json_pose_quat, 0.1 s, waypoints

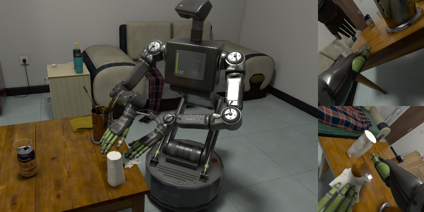R 555 -163 637, 5 -11 -99, 97 -24 7, 18, tips 55 103 75, 24 137 104, 4 135 118, -14 123 115, -34 114 95. L 447 -102 534, 24 -15 -96, -83 48 -28, 24, tips 55 -104 74, 25 -138 104, 4 -148 107, -17 -139 104, -40 -123 85. Camera 1427 360 1323, -84 -33 -43, -39 92 5
{"right": {"position": [0.555, -0.163, 0.637], "rotation": [0.059, 0.788, 0.612, -0.017], "gripper": 0.018, "thumb": [0.055, 0.103, 0.075], "index": [0.024, 0.137, 0.104], "middle": [0.004, 0.135, 0.118], "ring": [-0.014, 0.123, 0.115], "little": [-0.034, 0.114, 0.095]}, "left": {"position": [0.447, -0.102, 0.534], "rotation": [0.067, -0.497, 0.856, -0.125], "gripper": 0.024, "thumb": [0.055, -0.104, 0.074], "index": [0.025, -0.138, 0.104], "middle": [0.004, -0.148, 0.107], "ring": [-0.017, -0.139, 0.104], "little": [-0.040, -0.123, 0.085]}}

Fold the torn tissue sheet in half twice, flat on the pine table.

{"right": {"position": [0.556, -0.164, 0.637], "gripper": 0.016, "thumb": [0.056, 0.104, 0.075], "index": [0.024, 0.136, 0.105], "middle": [0.004, 0.131, 0.121], "ring": [-0.013, 0.118, 0.117], "little": [-0.034, 0.113, 0.096]}, "left": {"position": [0.446, -0.102, 0.531], "rotation": [0.065, -0.495, 0.858, -0.120], "gripper": 0.021, "index": [0.025, -0.138, 0.103], "middle": [0.004, -0.143, 0.111], "ring": [-0.016, -0.138, 0.105]}}
